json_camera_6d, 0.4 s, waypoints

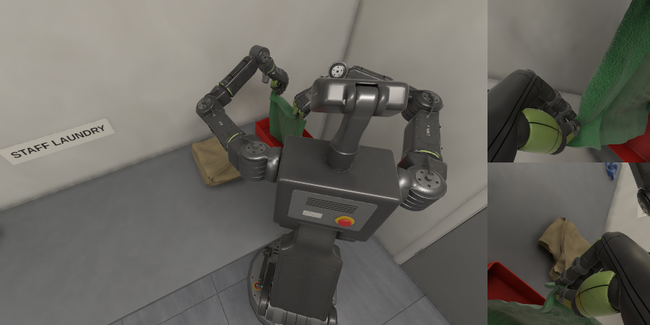R 240 -189 1003, -8 44 89, -88 40 -27, 0, tips 16 39 125, 22 51 126, 4 51 126, -13 47 122, -27 48 109. L 153 -326 1120, -7 43 90, -100 3 -9, 0, tips 18 -46 122, 16 -60 127, 3 -51 124, -13 -48 122, -27 -50 109. Base. Camera 973, -4 -64 -77
{"right": {"position": [0.240, -0.189, 1.003], "rotation": [0.476, 0.803, -0.358, -0.876, 0.397, -0.274], "gripper": 0.000, "thumb": [0.016, 0.039, 0.125], "index": [0.022, 0.051, 0.126], "middle": [0.004, 0.051, 0.126], "ring": [-0.013, 0.047, 0.122], "little": [-0.027, 0.048, 0.109]}, "left": {"position": [0.153, -0.326, 1.120], "rotation": [0.060, 0.901, -0.429, -0.996, 0.025, -0.087], "gripper": 0.000, "thumb": [0.018, -0.046, 0.122], "index": [0.016, -0.060, 0.127], "middle": [0.003, -0.051, 0.124], "ring": [-0.013, -0.048, 0.122], "little": [-0.027, -0.050, 0.109]}, "base": [0.000, 0.000, 0.000]}

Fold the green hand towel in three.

{"right": {"position": [0.240, -0.189, 1.002], "rotation": [0.476, 0.803, -0.358, -0.876, 0.398, -0.273], "gripper": 0.000, "thumb": [0.020, 0.073, 0.107], "index": [0.019, 0.030, 0.116], "middle": [0.005, 0.042, 0.121], "ring": [-0.013, 0.047, 0.122], "little": [-0.027, 0.048, 0.109]}, "left": {"position": [0.153, -0.326, 1.120], "rotation": [0.063, 0.901, -0.430, -0.996, 0.028, -0.087], "gripper": 0.000, "thumb": [0.019, -0.070, 0.109], "index": [0.019, -0.037, 0.117], "middle": [0.004, -0.045, 0.120], "ring": [-0.013, -0.048, 0.122], "little": [-0.028, -0.051, 0.109]}, "base": [0.000, 0.000, 0.000]}
